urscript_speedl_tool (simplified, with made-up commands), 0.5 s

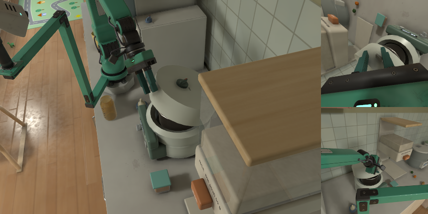R -74 609 674, 31 76 -58, -64 61 47, 34. Camera 909, -5 72 69, 100 6 0

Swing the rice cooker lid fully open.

speedl(in_tool([-0.080, -0.143, -0.079, 0.16, -0.13, -0.67]), a=5)
rq_move(177)
